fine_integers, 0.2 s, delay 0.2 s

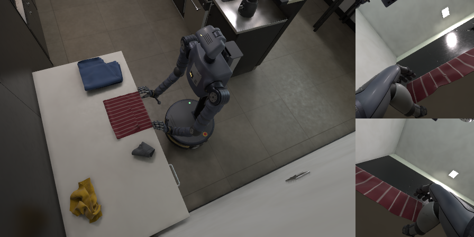R 470 -180 750, 96 18 22, -23 -1 97, 79, tips 15 -1 124, 21 94 125, 4 94 125, -13 94 122, -27 93 108. L 467 106 749, 96 -17 22, 22 0 -97, 79, tips 15 0 124, 21 -94 126, 4 -94 125, -12 -94 121, -27 -93 108. Base. Camera 682 687 2252, -26 -34 -90, -91 39 11
47021,-17983,74989,9372,11700,14261,7948,1473,-54,12423,2129,9386,12544,410,9402,12539,-1293,9448,12174,-2740,9306,10777,46746,10600,74868,-9449,11678,-14182,7854,1479,-3,12435,2133,-9354,12565,388,-9359,12507,-1246,-9413,12146,-2703,-9320,10768,0,0,0

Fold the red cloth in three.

47323,-17949,75709,9385,11712,14249,5322,1633,2284,12377,2025,8108,12598,413,8629,12539,-1290,8733,12174,-2766,8932,10948,47051,10589,75626,-9464,11685,-14169,5406,1538,-2248,12391,2030,-8231,12563,391,-8583,12507,-1245,-8730,12145,-2770,-8896,10886,-1,0,0
